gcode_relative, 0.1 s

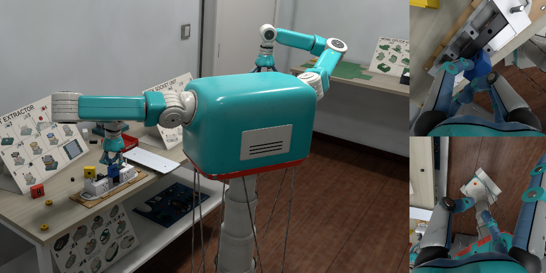R 353 -273 359, 0 0 -100, -100 0 0, 19, tips 0 -16 123, 93 0 111, 0 16 123, -96 0 108. L 283 418 105, 4 2 -100, 51 -86 0, 0, tips 0 -18 99, 17 0 124, 0 -19 87, -17 0 124. Base. Camera -1192 727 912, 82 -39 -41, -41 -91 4

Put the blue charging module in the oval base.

T1 G91 G1 X0.0 Y0.0 Z0.0 A0.0 B0.0 C0.0 S18.9
T2 G91 G1 X0.3 Y0.7 Z-3.1
